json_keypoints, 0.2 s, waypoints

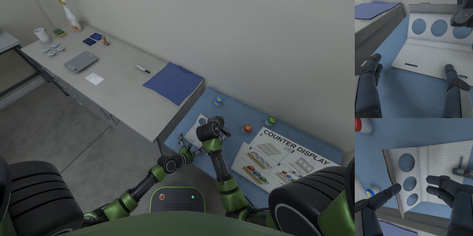R 463 -210 87, 23 -19 -95, -74 60 -30, 47, tips 0 -33 134, 12 31 135, -12 31 135. L 416 -84 24, 83 -32 -45, -41 -90 -13, 126, tips 0 75 146, 12 -74 147, -12 -74 147. Base. Camera 97 2 830, 51 0 -86, 0 -100 0
{"right": {"points": [434.8, -187.4, 201.9, 487.8, -230.5, 97.6, 437.8, -190.0, 77.3], "thumb": [0.0, -33.1, 134.1], "index": [11.5, 31.5, 135.3], "middle": [-11.5, 31.5, 135.3]}, "left": {"points": [316.4, -45.9, 78.0, 386.1, -150.0, 14.4, 446.7, -18.4, 33.2], "thumb": [0.0, 75.4, 145.6], "index": [11.5, -74.0, 146.6], "middle": [-11.5, -74.0, 146.6]}, "base": [0.0, 0.0, 0.000]}

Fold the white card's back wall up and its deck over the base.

{"right": {"points": [468.4, -213.7, 228.3, 510.9, -248.8, 115.0, 451.8, -200.9, 104.1], "thumb": [0.0, -39.3, 139.5], "index": [11.5, 38.1, 140.0], "middle": [-11.5, 38.1, 140.0]}, "left": {"points": [315.9, -47.0, 69.6, 385.5, -148.0, 1.1, 446.4, -17.7, 26.6], "thumb": [0.0, 78.8, 143.7], "index": [11.5, -74.1, 146.5], "middle": [-11.5, -74.1, 146.5]}, "base": [-0.1, 0.1, 0.000]}
